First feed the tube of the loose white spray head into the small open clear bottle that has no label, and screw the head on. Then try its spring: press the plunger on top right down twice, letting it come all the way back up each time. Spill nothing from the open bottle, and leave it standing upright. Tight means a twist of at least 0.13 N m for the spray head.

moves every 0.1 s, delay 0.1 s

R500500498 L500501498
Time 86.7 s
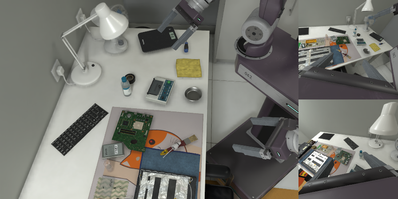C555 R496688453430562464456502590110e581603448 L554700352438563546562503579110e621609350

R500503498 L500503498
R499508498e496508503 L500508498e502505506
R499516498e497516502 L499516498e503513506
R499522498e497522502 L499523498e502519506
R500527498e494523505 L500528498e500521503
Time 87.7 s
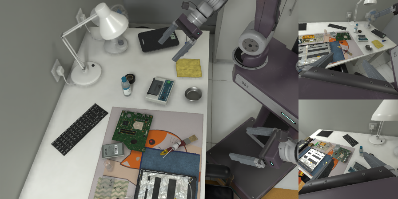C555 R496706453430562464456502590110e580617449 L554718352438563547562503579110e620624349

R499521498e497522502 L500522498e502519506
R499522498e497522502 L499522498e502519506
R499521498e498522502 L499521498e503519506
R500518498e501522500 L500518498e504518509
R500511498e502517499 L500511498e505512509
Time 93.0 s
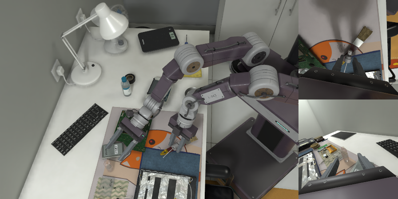C555 R435765366436538434428500570070e516689424 L500775376473593473572500430034e572679384

L500502499
L500501499501500500484
hold
hold
hold
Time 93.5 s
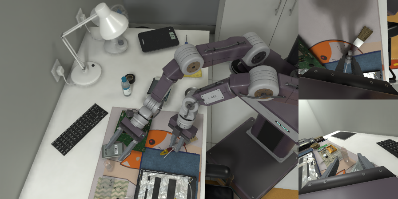C555 R435765366436538434428500570070e516689424 L500776376473593474572501430022e572679384

hold
L500501499500500500493
L500501499500500500504
hold
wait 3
L500493499503498500500
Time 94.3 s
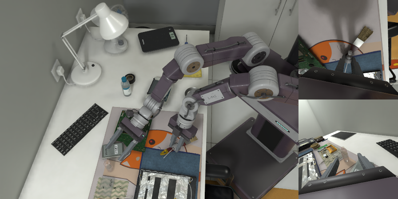C555 R435765366436538434428500570070e516689424 L500776376473593473572501430022e572679384

R500500498 L500484500508495501500
R501500498 L501477501516490502500
R501501497 L501475503523486503500
R501501497 L500474504527484503500
R501501497 L499474504528483503500
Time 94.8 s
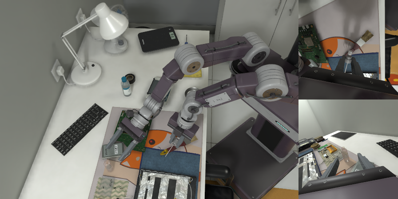C555 R435764366436538434428500570070e516689423 L500766378473596492581518445022e574672378

R501501498 L499474504528482504500
R501501498 L500473503528482504500
R501500498 L501472501528483504500
R502500497500499501500 L502472498529483504500
L503473495529483504500
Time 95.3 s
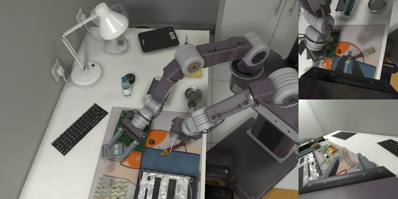C555 R436764365436538433428500569070e516689423 L500751380465589529591540487022e580663367

R501502498500500500500 L504475493528483504500
R501501498 L505476490528483504500
R501501497 L507477487528483504500
R501501497 L508479484528483504500
R501501497 L509481483528483504500
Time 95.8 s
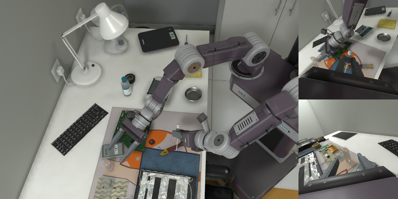C555 R437764364436537433428500569070e517689423 L503738375447565554585539536022e587658355

R501501498500499500500 L509482481528483504500
R501501498 L509483479528483504500
R501501498 L509485479527483504500
L509486479526484504500
R501500498 L508488481522486503500
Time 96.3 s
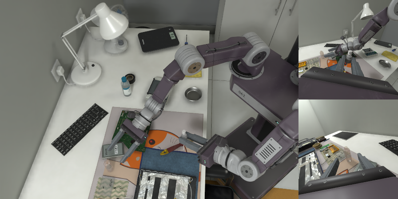C555 R437764364436537432427500569070e517689423 L508729365426533559566516574022e592657345

L507490484517490503500
R500501498 L505493489511494502500
L503497493506497501500
hold
hold
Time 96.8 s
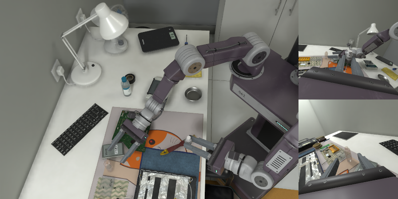C555 R438764363436537432427500569070e517689422 L510725359417518554554500584022e593659341

hold
R496503494500500500495
R492506488500500500485
R486510481
R482512477500500500477
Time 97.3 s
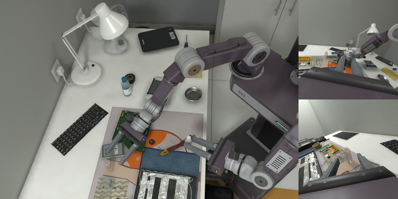C555 R435766361436537432427500569055e517691421 L511725360417518554554500584022e593659340

R481513477
R483511481500500500497
R488508486
R493505491
L500500498
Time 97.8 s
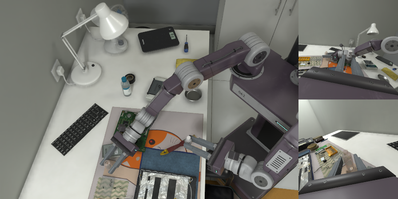C555 R427770352437537432427500568042e517707418 L510725360418518554555500584022e593659340

hold
hold
R499501499500500500481
hold
hold
hold
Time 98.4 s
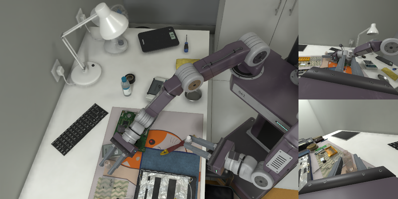C555 R427771351437537432427500568042e517709418 L510725359418518554555500584022e593659340

hold
hold
R500501499501500500493
R500501499501500500504
hold
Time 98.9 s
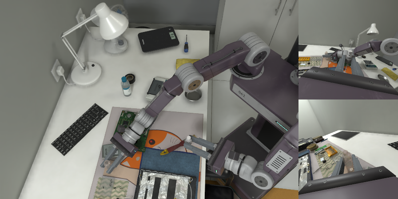C555 R427771352437537432427500568028e517708418 L510725359418518554555500584022e593659340

hold
hold
hold
R499494498
R502486498
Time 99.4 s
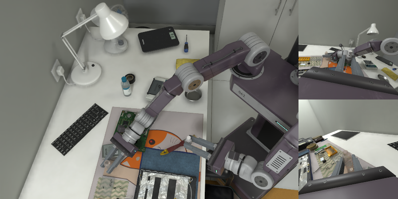C555 R427770352437538432427500568028e517708418 L510725360418518554555500584022e593659340

R513479499500498500500
R526478500500495500500
R538483501500493500500
R545490501500491500500
R548496500500490500500
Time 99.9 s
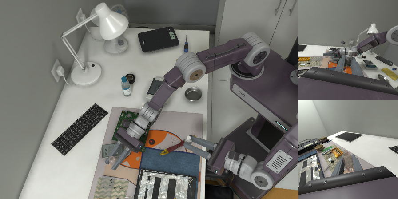C555 R436761352440537429424500565028e518692418 L510725360418518554555500584022e593659340

R549498500500490500500
R550499500500490500500
R550500501500490499500
R550501501500490499500
R550501500500490500500
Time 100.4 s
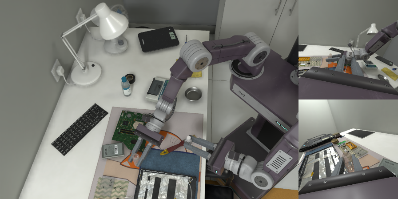C555 R461759353452537421415500552028e522679419 L510725360418518554555500584022e593659340

R550501500500490500500
R550502501500490500500
R550502501500490500500
R550501501500490500500
R550501501500490499500
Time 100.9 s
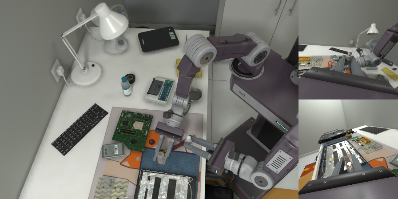C555 R486759353465537414407499538028e525673418 L510725360418518554555500584022e593659340

R548501501499490499500
R540501500499492499500
R531502500500494500500
R520502499500496500500
R511501499
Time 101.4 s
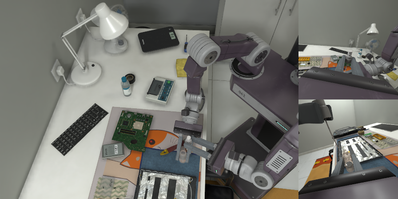C555 R508759354477537410403500525028e527671416 L510725360418518554555500584022e593659340

hold
hold
hold
L500502500
L500504501
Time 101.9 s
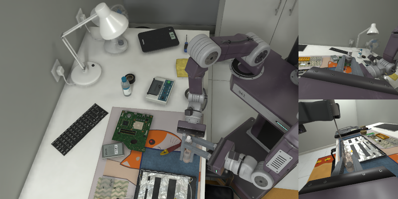C555 R511759354478537410403500523028e527671416 L510725360418518554555500584022e593659340

L500508501
L500512501
L500515500
L499517499
L499522498
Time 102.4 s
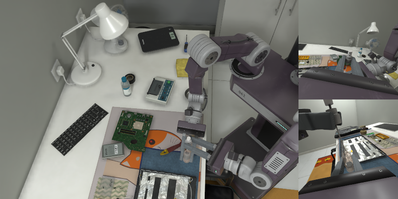C555 R511759354478537410403500523028e527671416 L511729361418518554555500584022e591662340

R500498498 L498529498500499499500
L498534498
L499536499
L499528498
L499521498497500497490
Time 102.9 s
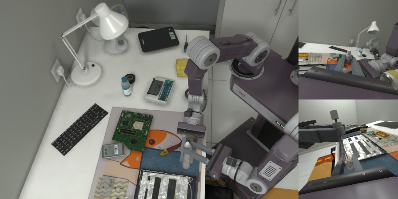C555 R511761354479538410403501523028e527672415 L510738361417515554555499584025e587670336

L499516498
L499507498
L500503498499499500500
hold
hold
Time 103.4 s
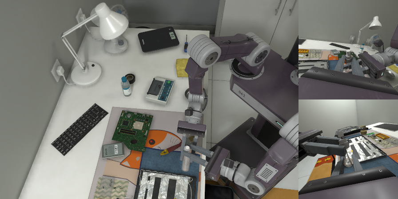C555 R511759354478537410403500523028e527671415 L510744361417518553554500584024e585673336

hold
hold
hold
hold
hold
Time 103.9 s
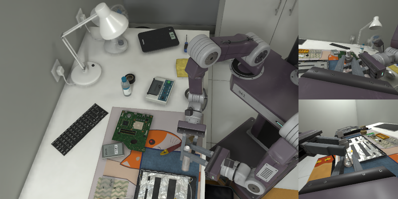C555 R511759354478537410403500523028e527671415 L510744361417518553554500584024e585673336

hold
hold
hold
L500497498
L501493498
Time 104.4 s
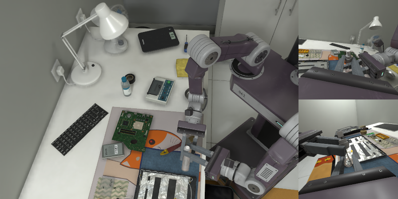C555 R511759354478537410403500523028e527671415 L510744361417518553554500584024e585673336

L501485499
L500480499
L500477500
L500476500
L502475499
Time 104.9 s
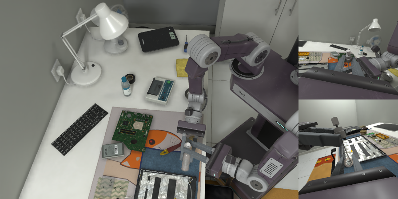C555 R511759354478537410403500523028e527671416 L510735361417518553554500584024e589666338

L505476496
L513482490
L521489484
L527495480
L528499480
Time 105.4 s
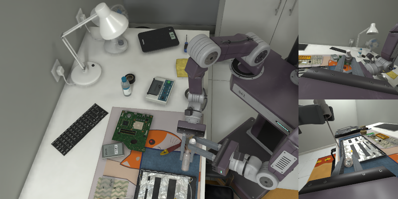C555 R511759354478537410403500523028e527671416 L515725358417518553554500584024e596658339

L524501482
L519501486
L511501491
L506501495
hold
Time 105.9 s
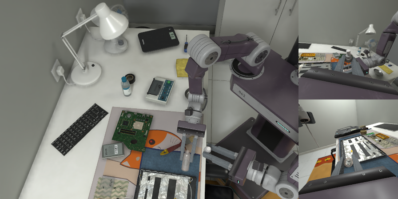C555 R511759354478537410403500523028e527671416 L526724350417518553554500584024e602656334

hold
hold
R500502498503500500500
R500503498506500499500
R501505498511500498500 L500501498
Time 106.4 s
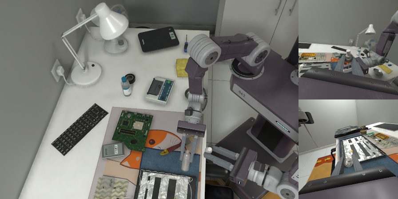C555 R510760354478538410403500523028e528670415 L527724350417518553554500584024e603656333

R501506499514500497500
R500506499516500497500
R500506499517500496500
R499506500517500496500
R500506500516500497500
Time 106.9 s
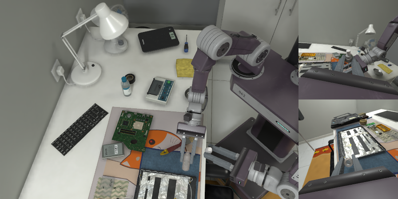C555 R511762354481559421403500523028e536660415 L527724350417518553554500584024e603656333

R501505500516499497500
R501505500517500497500
R501505501517500496500
R500505501516500497500
R499504501514500497500
